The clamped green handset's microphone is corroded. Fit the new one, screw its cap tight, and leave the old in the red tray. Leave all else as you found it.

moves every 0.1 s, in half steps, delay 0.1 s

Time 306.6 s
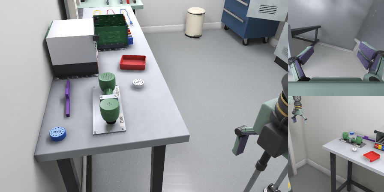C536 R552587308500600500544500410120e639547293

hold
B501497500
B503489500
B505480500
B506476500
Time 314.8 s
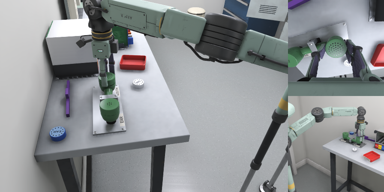C536 R468608426500600500478500598057e544551376

R502500499500388500500e504482507
R502500499500390500500
R503500501500388500500e501492504
R501500502500390500500
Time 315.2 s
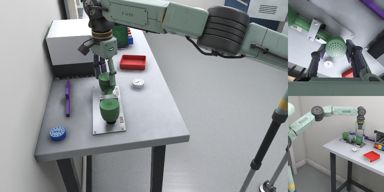C536 R468608426500600500419500559057e545548377

R500500500500388500500
R500500500500390500500
R500500500500390500500
R500500500500396500510
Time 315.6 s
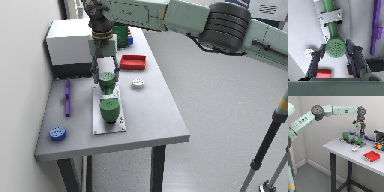C536 R468608426500600500404500472057e546546379

R500500500500432500509
R500500500500474500500
hold
hold
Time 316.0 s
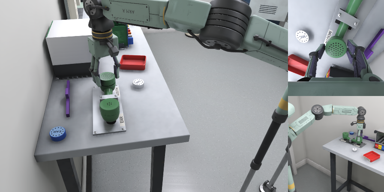C536 R468608426500600500417500444066e546545379

hold
hold
R500500500500546500500
R500500500500592500500
R500502500500612500500
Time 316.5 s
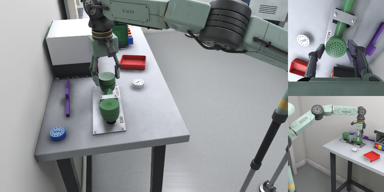C536 R468608426500600500404500474066e545546378

R500502500500614500500
R500500500500612500500
R500500500500614500500
R500500500500612500500
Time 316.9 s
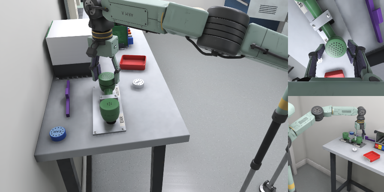C536 R468608426500600500416500554066e544549377

R500500500500612500500
R500500500500614500500
R500502500498614501500
R500500500498612501500
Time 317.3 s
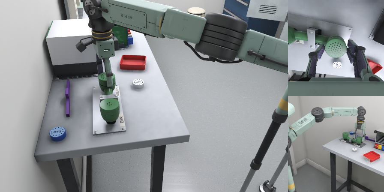C536 R468608426500600500483500599066e544552376

R500500500500614500500
R500500500500612500500
R500500500500612500500
R500500500500614500500
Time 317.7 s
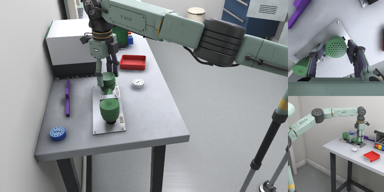C536 R468608426500600500570500571066e543554375

R500500500500612500500
R500500500500612500500
R500500500500612500500
R500500500500614500500
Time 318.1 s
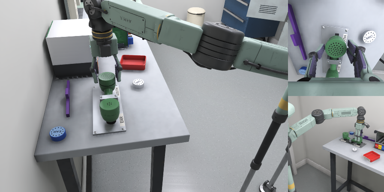C536 R468608426500600500600500497066e542556374

R500500500500612500500
R500500500500614500500
R500500500498612501500
R500500500500612500500
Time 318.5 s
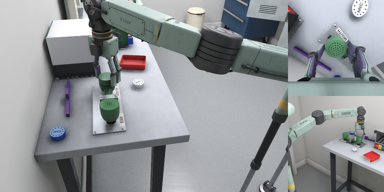C536 R468608426500600500564500423066e542558374

R500500500500612500500
R500502500500612500500
R501500502500608500460
R500500500500570500460
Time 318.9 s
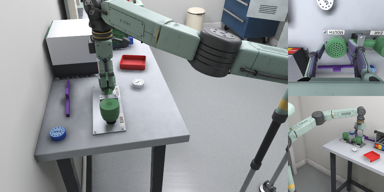C536 R468608426500600500499500400065e542560374

R500500500500526500460
R500500500500504500460
R500500500500490500490
R500500500500452500490
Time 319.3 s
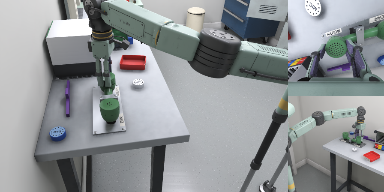C536 R468608426500600500490500401057e542560374

R500500500500410500490
R500500500500392500500
R500500500500390500500
R500500500500386500500e503486503
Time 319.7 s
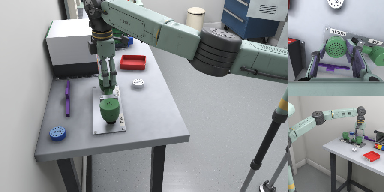C536 R468608426500600500566500425057e542559374

R500500500500386500500
R500500500500386500500
R500500500500386500500
R500500500500388500500
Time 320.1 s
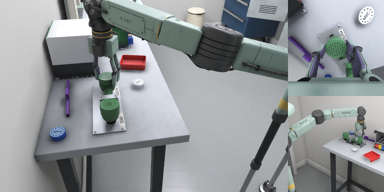C536 R468608426500600500599500490057e542556375

R500500500500388500500
R502500499500386500500
R502500499500386500500
R502500499500386500500
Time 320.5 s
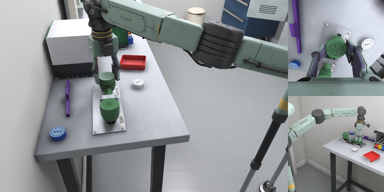C536 R468608426500600500575500567057e543555375

R502500499500388500500
R502500499500386500500
R503500501500388500500
R501500502500388500500
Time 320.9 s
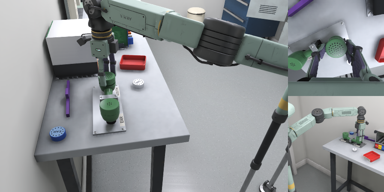C536 R468608426500600500490500600057e543553376

R501500502501386502500e505482503
R501500502501388502500
R501500502500386500500
R501500502500386500500
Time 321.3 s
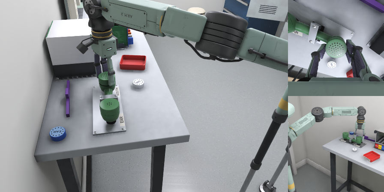C536 R468608426500600500427500568057e544550377

R501500502501386502500
R501500502501388502500
R501500502500388500500
R501500502500386500500
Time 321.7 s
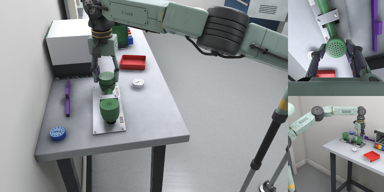C536 R468608426500600500400500492057e545548378

R500500500501392502510
R500500500501432502509
R500500500500474500500
hold
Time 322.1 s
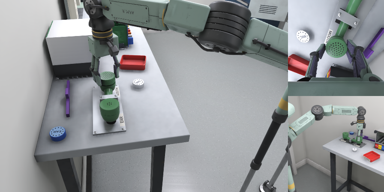C536 R468608426500600500418500443066e545546378

hold
hold
hold
R500500500500544500500
R500500500500590500500
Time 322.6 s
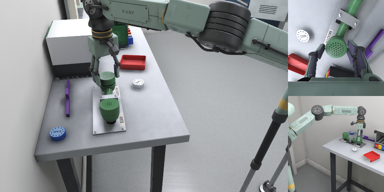C536 R469608426500600500411500454066e545547378

R497500499500606500500
R498500501500608500500
R500502500500610500500
R500500500501612502500
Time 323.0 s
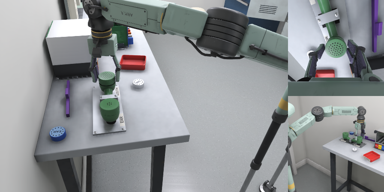C536 R468608426500600500405500531066e544550377

R500500500500610500500
R500500500498608501500e498504501
R500500500500610500500
R500500500500612500500
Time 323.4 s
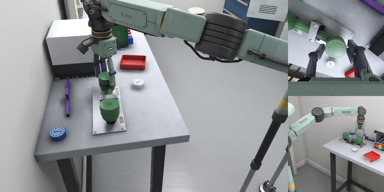C536 R468608426500600500457500590066e544551376

R500500500500610500500
R500500500500610500500
R500500500500608500500
R499500498500610500500
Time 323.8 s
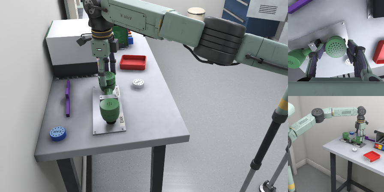C536 R468608426500600500536500593066e543554376

R500500500500610500500
R500502500500612500500
R501502502500610500500
R500500500500608500500
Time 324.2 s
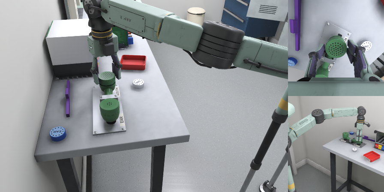C536 R468608426500600500592500538066e543556375

R500498500500608500500
R500500500500610500500
R500500500500608500500
R500500500500608500500
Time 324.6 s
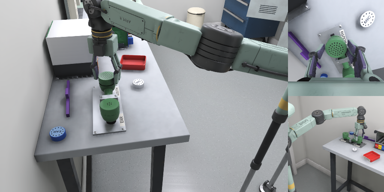C536 R468608425500600500587500451066e542557375

R500500500500608500500
R500500500500610500500
R500500500500610500500
R501500502500602500460
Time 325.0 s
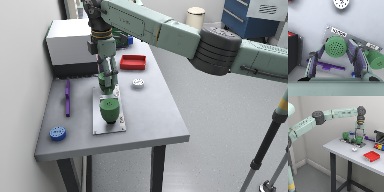C536 R468608426500600500535500406066e542559374

R500502500500568500460
R500502500500526500460
R500500500500504500460
R500500500500490500490
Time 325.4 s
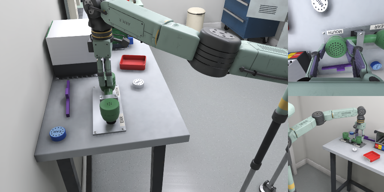C536 R468608426500600500506500400057e542559374

R500498500500452500490
R500498500500414500490
R500498500500394500500e501486504
R500498500500392500500
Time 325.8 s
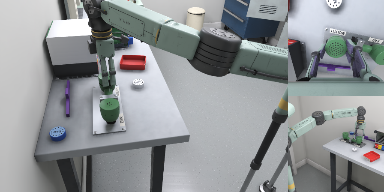C536 R468608426500600500563500422057e542558374

R500496500500390500500
R500496500500390500500
R500496500500390500500
R500496500500390500500
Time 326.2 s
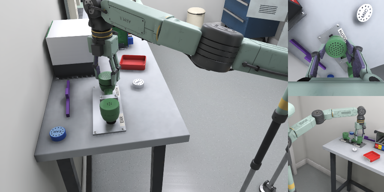C536 R468608426500600500600500492057e542556375

R500494500500392500500
R500494500500390500500
R500494500500390500500
R500494500500390500500
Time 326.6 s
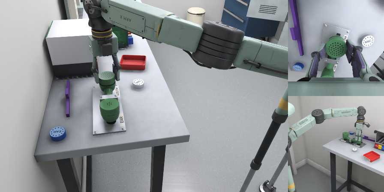C536 R468608426500600500581500558057e543555375

R500494500500390500500
R500494500500390500500
R498494501500388500500
R498494501500390500500
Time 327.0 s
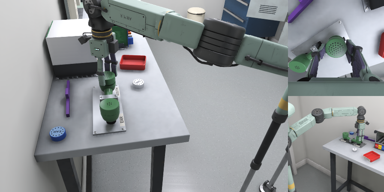C536 R468608426500600500514500599057e543553376

R498494501501390502500e506482504
R500494500501390502500
R498494501501392502500
R498494501501392502500
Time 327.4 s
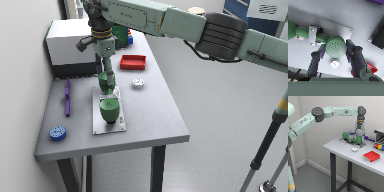C536 R468608426500600500438500579057e544550377

R498494501501388502500
R498494501500388500500
R500494500500388500500
R500494500499392503500
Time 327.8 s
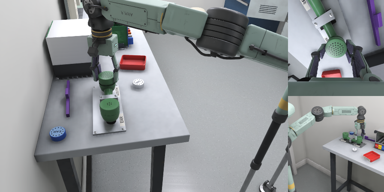C536 R468607426500600500400500509057e545549377

R500494500498390501500
R500494500500396500500
R499500498500434500500
R499502498500474500500
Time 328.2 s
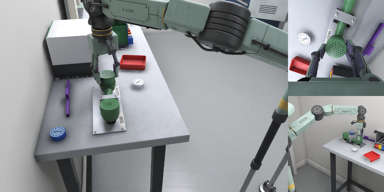C536 R468607426500600500418500443057e545546379

hold
hold
R500486500
R502470499500502500500
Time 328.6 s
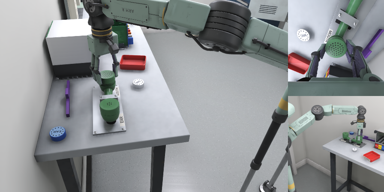C536 R468606426500600500418500443057e546546379

R511454496500506500500
R524450490500510500500
R546472479500512500500
R568500471499514498500e524478414
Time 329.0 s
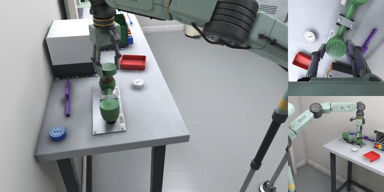C536 R473597424499600500414499448057e549539374

R580528467499516498500e519508393
R582546467501516497500e515534392
R582560467501516497500e516540402
R573564472501516497500e518530422
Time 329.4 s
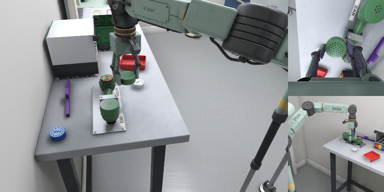C536 R493607416499600500408499460057e554543351

R558570479499514498500e515524444
R543574484499512498500
R520558491501508497500
R505538496500504500500
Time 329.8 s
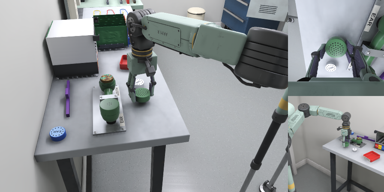C536 R500621413500600500406500467057e556548342

R501518502
hold
hold
hold
R500502500500500500513
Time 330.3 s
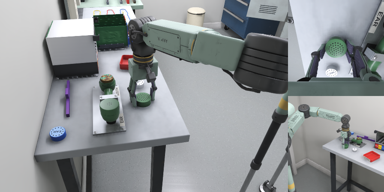C536 R500622413500600500406500467057e555549342

hold
R499500498
hold
R500498500
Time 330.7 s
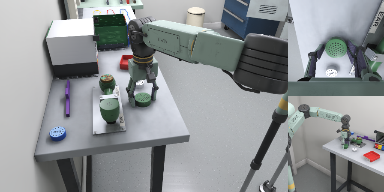C536 R500622413500600500406500467070e555549342

hold
hold
hold
R500490500
R500472500
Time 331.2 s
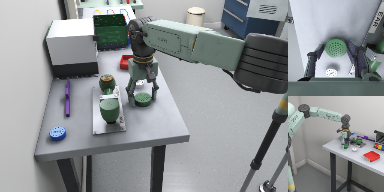C536 R500621413500600500406500467070e555549342

R492450503500502500490
R482432508
R463426514500502500500
R444432523500504500500
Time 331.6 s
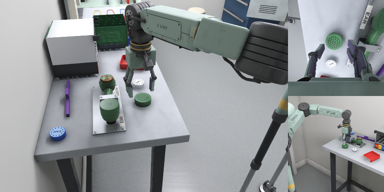C536 R494606415500600500405500469060e555544346

R428446530500504500500
R418460533500504500500
R413472535500504500500
R416484534499504503500
